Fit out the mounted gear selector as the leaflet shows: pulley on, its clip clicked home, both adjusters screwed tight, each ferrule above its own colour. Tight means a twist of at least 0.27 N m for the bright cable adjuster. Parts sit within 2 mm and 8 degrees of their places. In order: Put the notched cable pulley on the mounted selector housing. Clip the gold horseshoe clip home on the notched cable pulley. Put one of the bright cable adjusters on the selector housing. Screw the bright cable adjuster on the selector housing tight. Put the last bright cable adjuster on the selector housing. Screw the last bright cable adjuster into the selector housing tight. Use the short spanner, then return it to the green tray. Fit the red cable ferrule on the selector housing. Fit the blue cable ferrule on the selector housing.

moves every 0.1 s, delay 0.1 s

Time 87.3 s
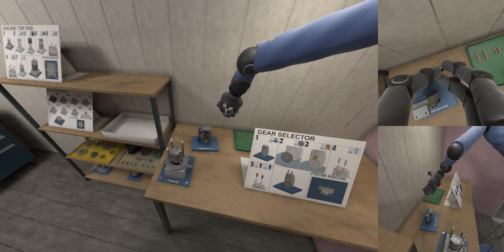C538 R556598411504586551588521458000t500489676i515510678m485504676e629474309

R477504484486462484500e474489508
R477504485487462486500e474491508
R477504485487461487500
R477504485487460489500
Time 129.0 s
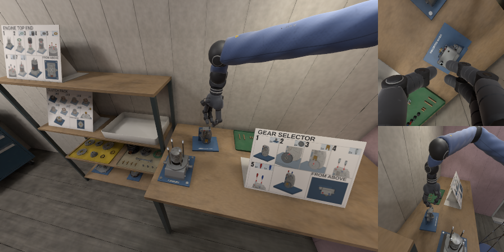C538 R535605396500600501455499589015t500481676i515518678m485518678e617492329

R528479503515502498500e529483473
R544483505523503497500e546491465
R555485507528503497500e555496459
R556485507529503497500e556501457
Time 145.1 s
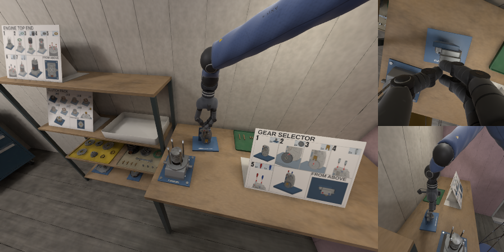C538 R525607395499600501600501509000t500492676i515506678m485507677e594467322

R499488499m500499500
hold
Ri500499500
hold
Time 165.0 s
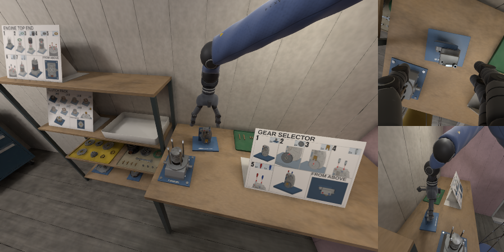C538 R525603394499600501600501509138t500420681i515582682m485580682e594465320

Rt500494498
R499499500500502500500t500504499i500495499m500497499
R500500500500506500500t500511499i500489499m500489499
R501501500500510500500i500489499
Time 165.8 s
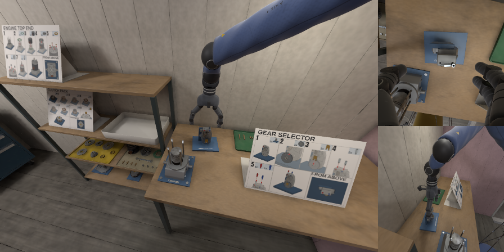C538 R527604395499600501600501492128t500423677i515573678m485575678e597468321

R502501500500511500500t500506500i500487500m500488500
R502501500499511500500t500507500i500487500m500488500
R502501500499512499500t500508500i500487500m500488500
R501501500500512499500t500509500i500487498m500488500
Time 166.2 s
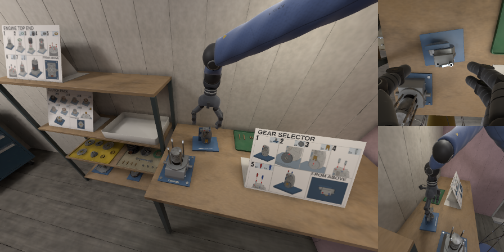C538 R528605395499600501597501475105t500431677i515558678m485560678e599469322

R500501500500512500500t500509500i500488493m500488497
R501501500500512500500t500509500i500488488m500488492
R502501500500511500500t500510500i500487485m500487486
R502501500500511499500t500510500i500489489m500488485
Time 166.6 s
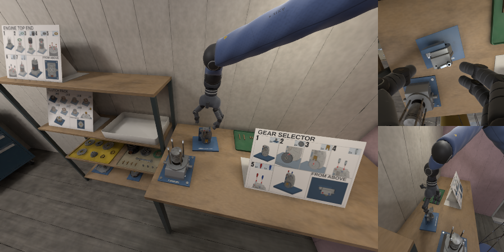C538 R529606395499600500591501458079t500441677i515541671m485545675e600471323

R502501500500512499500t500511495i500490494m500489490
R502501499500512500500t500512489i500491498m500490495
R502501499500511500500t500512484i500488499m500491498
R502501500500512500500t500513486i500494499m500488499
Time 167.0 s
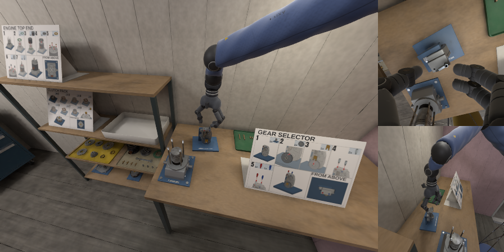C538 R530607396500600501582501443052t500455672i515529661m485530661e603474324

R501501500499512500500t500510492i500495500m500495500e500505503
R501501500499512499500t500508497i500496500m500495500
R501501500500511499500t500506499m500497500
R501501500500510500500t500505500
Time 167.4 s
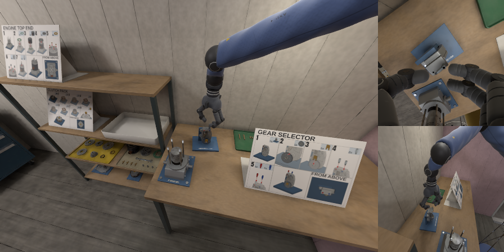C538 R532607396500600500571500429030t500469659i515521660m485521660e603475324

R501500499500506500500t500507500i500499500
Rt500506500
Rt500505500
Rt500500499i500499500m500499500
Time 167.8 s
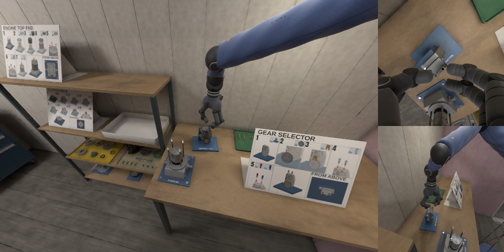C538 R532608396500600500564500423020t500476659i515518660m485519660e604476325

R499500500t500499500i500500499m500500501
R499505500t500502499i500498499m500498499
R499509500t500501500i500501500m500499500
R498510500500499500500t500503500m500501500
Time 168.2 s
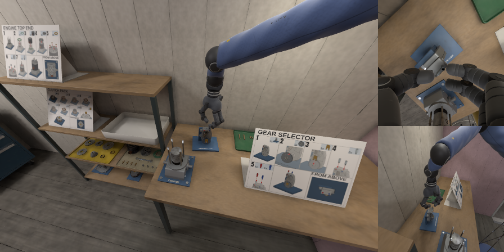C538 R532609396500600500564500423018t500477658i515518659m485518660e604477325

R498509500i500501501m500501501
R498508499m500501500
R499507499
hold
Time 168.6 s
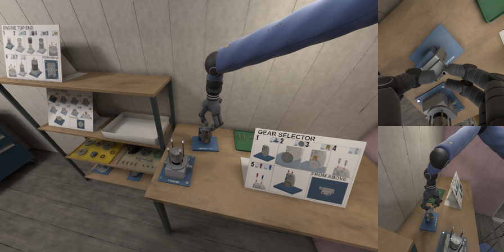C538 R532613396500600500565500424016t500480658i515519660m485518660e604479327

hold
hold
hold
R499500499
R499502499
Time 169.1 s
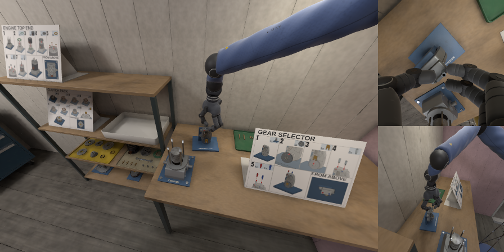C538 R532614396500600500565500424016t500480658i515519660m485518660e605480328

R499503500
R498502500
hold
Rt500504500i500496500m500496500
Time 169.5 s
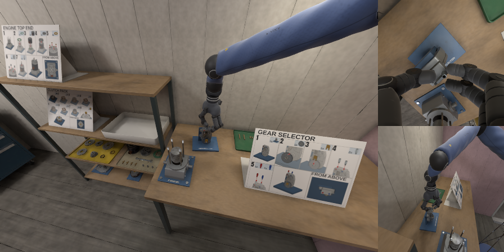C538 R532616396500600500565500424016t500480658i515519660m485518660e604481328

R499499499t500505500i500495500m500495500
Ri500495500
Rt500504500i500495500m500495500
Rt500503500i500495500m500495500
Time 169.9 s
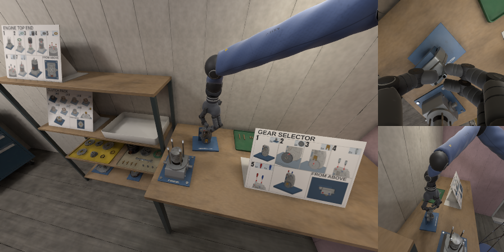C538 R532616396500600500565500424008t500484658i515515660m485514660e605481328

Rt500503500i500495500m500495500
Rt500504500i500495500m500495500
Rt500499500i500499500m500499500
Rt500501498i500499498m500498498
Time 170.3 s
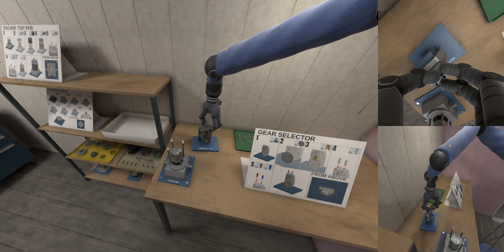C538 R532616396500600500565500424000t500487659i515509661m485511661e605481328

Rt500503498i500497498m500496498
Rt500503499m500498499
hold
Ri500499500m500497499
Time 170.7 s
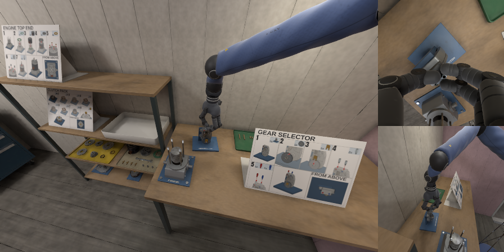C538 R532616396500600500565500424000t500488658i515508659m485509660e605481328

hold
hold
R498496499t500504498i500499500m500496498
R498492499
R499487499i500498499m500495497
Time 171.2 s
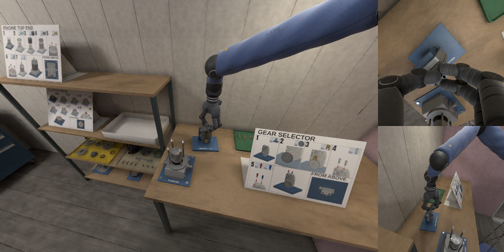C538 R532615396500600500565500424000t500488658i515507660m485509660e604481328

R499483499t500504497i500497499m500494497
R499481499i500497498
R499483499t500503499i500499500m500496498
R499489499t500502499i500501500
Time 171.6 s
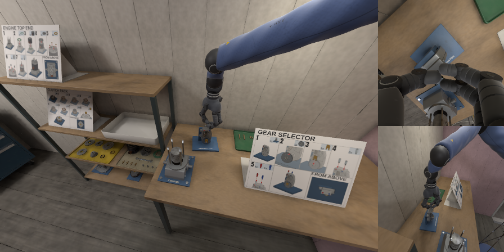C538 R532609396500600500565500424000t500489658i515505659m485509660e605478326

hold
hold
hold
B500501499
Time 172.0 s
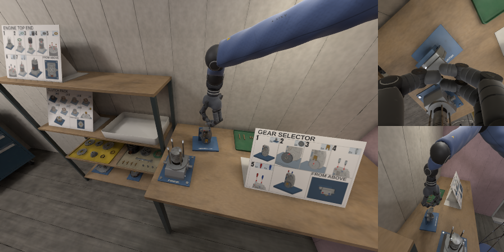C538 R532607396500600500565500424000t500489659i515506659m485509660e605476325

B496506493
B488516482
B480527469
B474537458
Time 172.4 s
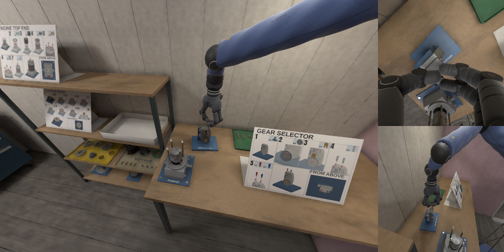C538 R531607396500600499565500424000t500489659i515506659m485509660e603476324

R496497498 B469544450
B465549444
B464551442
B465550444
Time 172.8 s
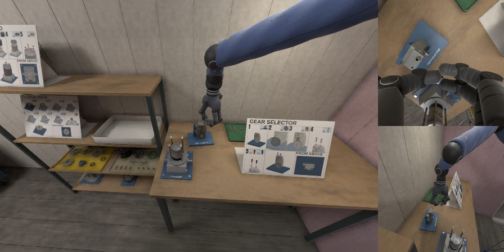C538 R532607396500600500565500424000t500489659i515506659m485509660e604476325

B468546449
B472540455
B479530466
B486518479
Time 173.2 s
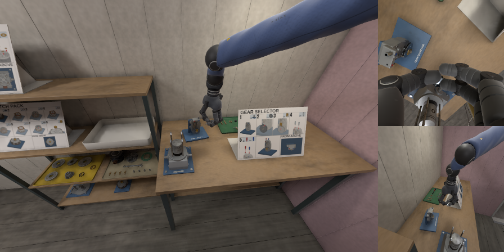C537 R532607397500600500565500424000t500489659i515506659m485509660e605477326

hold
hold
hold
hold
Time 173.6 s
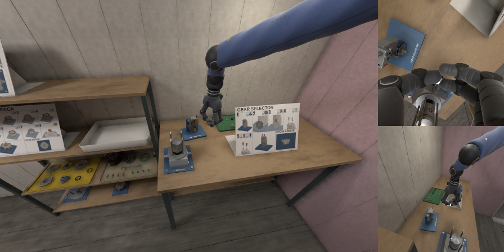C538 R533607397500600500565500424000t500489659i515506659m485509660e605477325

hold
hold
hold
hold
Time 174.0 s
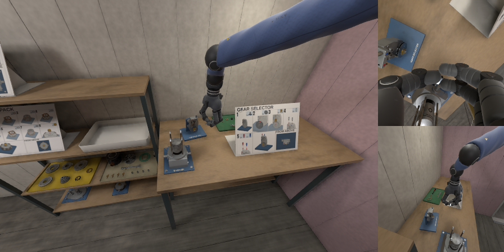C538 R532607396500600500565500424000t500489659i515506659m485509660e605476325

R495497502506494500500
R491495505513487500500t500503498i500499500
R486492507521479499500
R483492509527475497500t500504497m500495497
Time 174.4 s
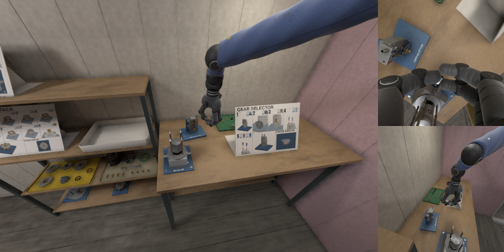C538 R530606398500600508571506430000t500489659i515506659m485509660e606474323

R481492511531472494500i500498499
R481493511531472492500t500505497m500494497e498489492
R480495512532473489500t500506497i500498499m500493497e490492498
R480496512533475486500t500506496i500498498m500493496e483497505
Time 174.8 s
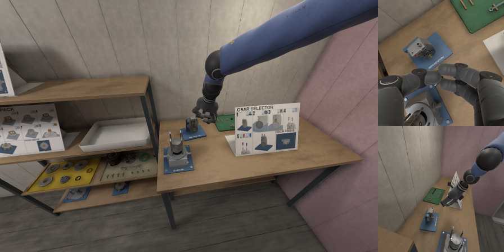C538 R524603404496589546593520469000t500489658i515504658m485509660e606469319

R481499512533477483500e474503513
R481500513534479480500t500507496i500497499m500492496e465508520
R481502513534482478500e453514526
R481504513534485477500e447523531
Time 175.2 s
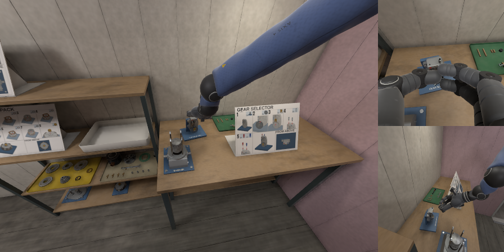C538 R516602411492560580600501509000t500490658i515503657m485509660e594468323

R482505514533489476500e456542539
R484506513530492478500e461552540
R488509514522496484500e465544531
R491511513514498491500e471532521
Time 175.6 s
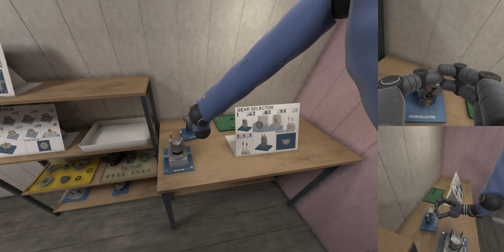C538 R509603417490523597591463518000t500491657i515503658m485508661e576481336

R494507508507500496500t500504498i500498499
Rt500503499i500499500
Rt500501500i500501501m500495497
hold
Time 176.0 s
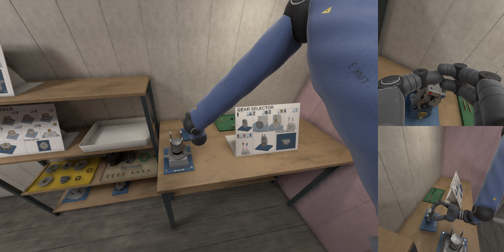C538 R507605421490512599587453515000t500491657i515503658m485508661e571490341

R498499499501500499500
R497501499503499496500
R497502499505499493500
R497503500506500491500
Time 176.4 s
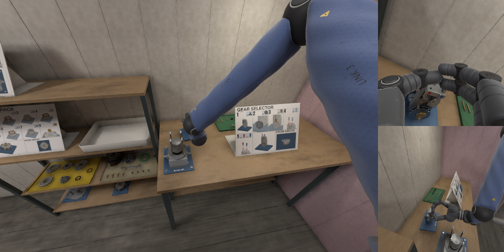C538 R507605421490510599586451514000t500491658i515504659m485508661e570491342

R498503500506500490500m500494496
R498503500507500490500t500503499i500499499m500493496
R497502499507500491500t500502500i500499500m500494496
R498504499505500493500t500502499i500499499m500493495
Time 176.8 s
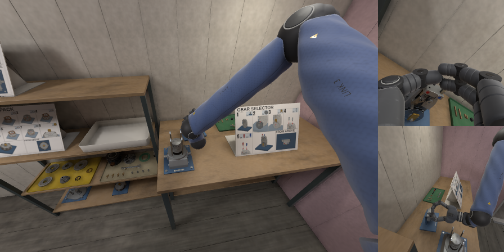C538 R506607422490504599578439510000t500491658i515504659m485508661e575503347

R498504499504500496500t500503498i500498499
R497504499t500502499i500499499
R498505499m500494496
R498502499t500501500i500500501
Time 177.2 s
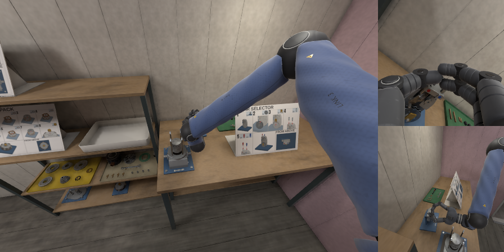C538 R506609422490499600574433507000t500491658i515504658m485508661e580513349

hold
hold
R499499498500500499500
hold
